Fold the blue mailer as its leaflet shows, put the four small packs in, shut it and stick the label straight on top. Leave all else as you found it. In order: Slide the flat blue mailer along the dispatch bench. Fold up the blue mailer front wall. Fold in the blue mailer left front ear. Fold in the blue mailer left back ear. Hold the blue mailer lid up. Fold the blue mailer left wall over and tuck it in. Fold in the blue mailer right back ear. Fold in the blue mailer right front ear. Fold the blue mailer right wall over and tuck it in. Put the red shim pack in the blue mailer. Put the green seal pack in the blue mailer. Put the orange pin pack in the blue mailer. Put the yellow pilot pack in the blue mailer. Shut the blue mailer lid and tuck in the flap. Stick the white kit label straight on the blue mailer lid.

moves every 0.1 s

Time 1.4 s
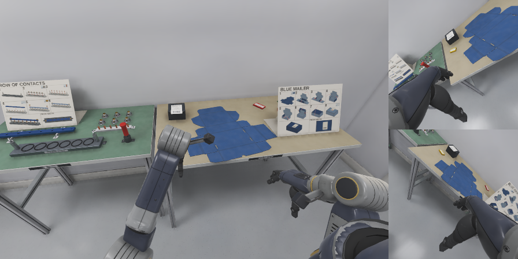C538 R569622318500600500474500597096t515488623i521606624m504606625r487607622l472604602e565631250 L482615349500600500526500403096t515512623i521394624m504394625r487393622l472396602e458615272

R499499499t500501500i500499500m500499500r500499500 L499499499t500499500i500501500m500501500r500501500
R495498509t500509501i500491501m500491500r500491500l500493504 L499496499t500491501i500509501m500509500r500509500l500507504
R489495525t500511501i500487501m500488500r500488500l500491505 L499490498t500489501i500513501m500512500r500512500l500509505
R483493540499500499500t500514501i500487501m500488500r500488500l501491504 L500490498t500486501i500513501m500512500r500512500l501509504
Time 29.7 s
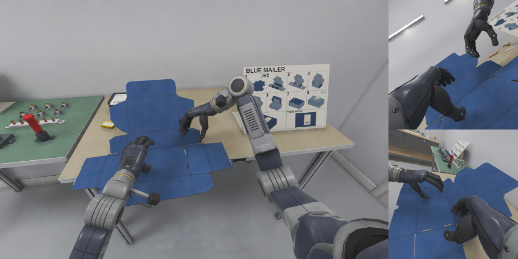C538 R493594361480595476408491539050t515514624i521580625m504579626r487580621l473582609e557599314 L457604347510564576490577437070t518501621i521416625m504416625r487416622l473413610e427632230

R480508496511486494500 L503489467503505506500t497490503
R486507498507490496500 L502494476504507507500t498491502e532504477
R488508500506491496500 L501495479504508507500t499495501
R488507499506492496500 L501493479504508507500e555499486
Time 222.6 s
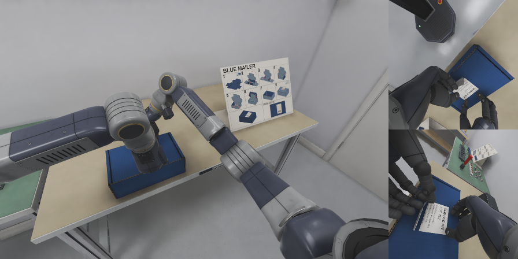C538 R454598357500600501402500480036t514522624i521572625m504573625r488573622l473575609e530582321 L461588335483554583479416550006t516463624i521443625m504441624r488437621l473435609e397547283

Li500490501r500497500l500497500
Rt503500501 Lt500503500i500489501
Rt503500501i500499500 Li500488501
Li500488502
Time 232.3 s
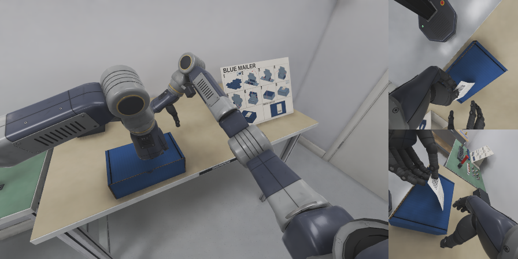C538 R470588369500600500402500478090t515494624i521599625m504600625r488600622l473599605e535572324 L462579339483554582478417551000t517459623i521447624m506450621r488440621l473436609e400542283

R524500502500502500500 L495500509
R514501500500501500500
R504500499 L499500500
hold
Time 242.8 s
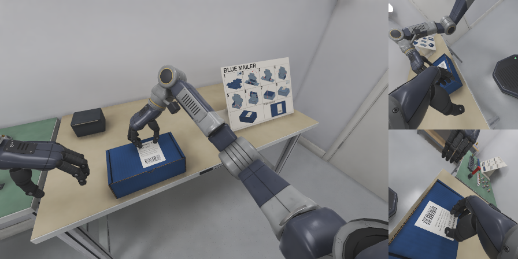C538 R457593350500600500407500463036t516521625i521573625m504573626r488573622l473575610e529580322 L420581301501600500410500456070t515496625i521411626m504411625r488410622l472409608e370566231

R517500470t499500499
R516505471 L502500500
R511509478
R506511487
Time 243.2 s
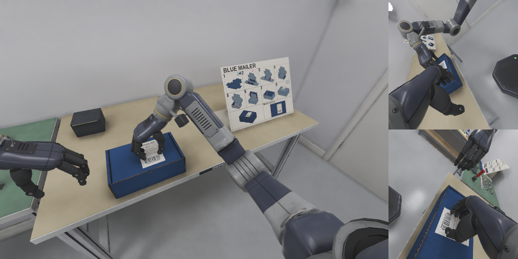C538 R462596340500600500407500463036t515521624i521573625m504573626r488573622l473575610e535590319 L420581301500600500410500456070t515496625i521411626m504411625r488410622l472409608e369566231

R503512494
R501511498
R501507500
hold
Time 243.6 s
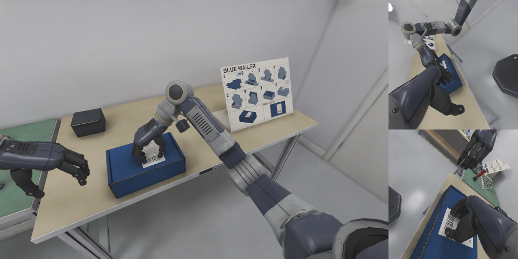C538 R462598339499600501407499463036t515521624i521572625m504572625r488573622l473575610e536593318 L420581301500600500410500456070t515496625i521411626m504411625r488410622l472409608e369566231

hold
Rt500501501
hold
L502499500
hold
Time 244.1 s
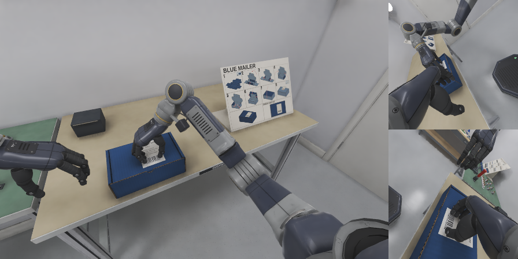C538 R462598339500600501407500463036t515521625i521572625m504572625r488573622l473575610e536593318 L420581302500600500410500456070t515496625i521411626m504411625r488410622l472409608e369566231

Rt501500500m500501500 L502499500
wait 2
Rm500501501
R502504500t501490500i500509500m500511501r500509500l500508500
R502498500t501479500i500520500m500520501r500517500l500515499
R505483501t501476499i500523499m500522500l500513499e502488505
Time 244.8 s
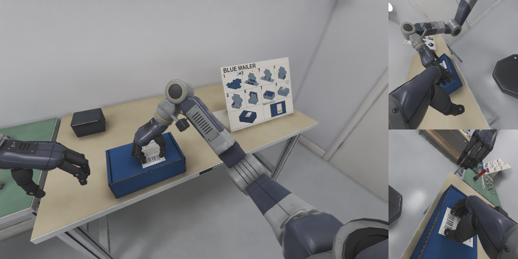C538 R462598339500600500407500463051t516514625i521581625m504580625r488581622l473583610e536592318 L420581301500600500410500456070t515496625i521411626m504411625r488410622l472409608e369566231

R510463503t500487500i500512500m500520499e503474511
R524457508501508501500t499499500i500501500m500503499e522472513
R542467512500520503500i500496500m500496500e546484508
R554479515500529504500i500496500e553501499
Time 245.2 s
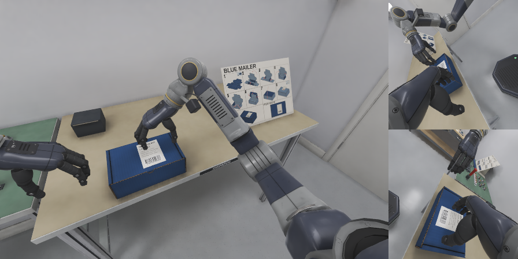C538 R473583343498600501403499476075t515502624i521591625m504593625r488590622l473589609e547583322 L420581301500600500410500456070t515496625i521411626m504411625r488410622l472409608e370566231

R556489515500533504500t500502500e547512491 L503499500500500500500
R552493514499533504500m500498500
R547493513499530504500m500499500
R534495509500521503500
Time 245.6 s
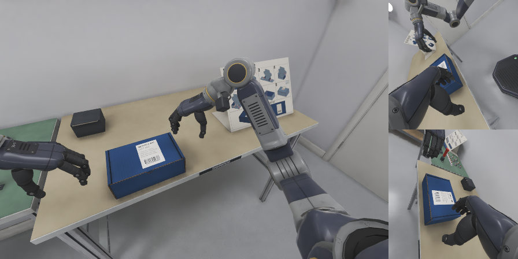C538 R492579349493600502402493520070t515504624i521589625m504590625r488590622l473589609e564589317 L420581301500600500410500456070t515496625i521411626m504411625r488410622l472409608e369566231

R515498503500509501500
R503499500
hold
hold
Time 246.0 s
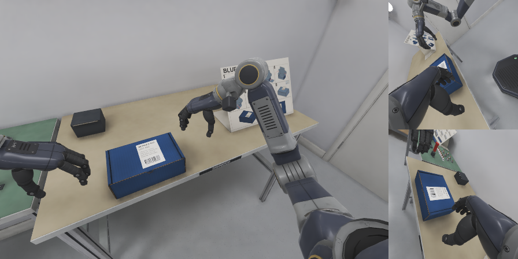C538 R499579351491600503406491533070t515504624i521589625m504589625r488590622l473589609e567590316 L420581301500600500410500456070t515496625i521411626m504411625r488410622l472409608e369566231

hold
hold
hold
hold
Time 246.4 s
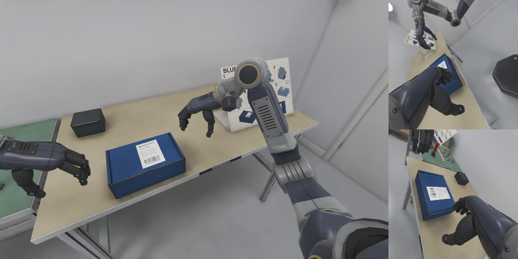C538 R499579351492600503406491533070t515504624i521589625m504589625r488590622l473589609e567590316 L420581301500600500410500456070t515496625i521411626m504411625r488410622l472409608e369566231

hold
hold
hold
hold
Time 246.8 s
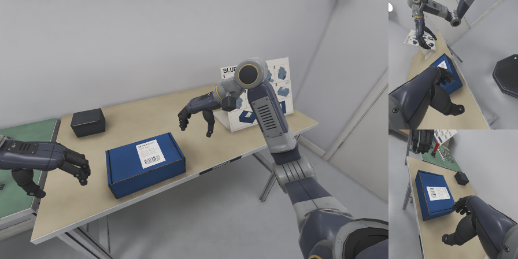C538 R499579351492600503406491533070t515504624i521589625m504589625r488590622l473589609e567590316 L420581301500600500410500456070t515496625i521411626m504411625r488410622l472409608e369566231

done
